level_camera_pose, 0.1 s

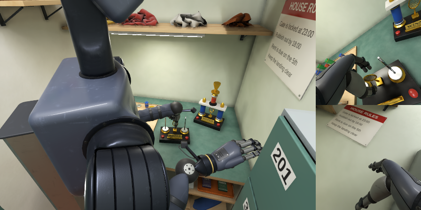R 294 464 379, 81 54 22, 52 -84 14, 96, tips 15 -12 123, 21 106 124, 4 106 125, -13 107 122, -28 104 102. L 109 693 831, -1 100 2, -2 2 -100, 46, tips 15 -16 124, 24 -77 125, 7 -77 125, -10 -40 66, -22 -40 59. Base. Camera 1602, -1 55 83, 100 1 0
R573616345581554522552416514096t500500500i500500500m500500500r500500500l500500500 L527673458499600502498502400046t500500500i500500500m500500500r500500500l500500500 B500500500

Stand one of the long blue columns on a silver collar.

Li500501500
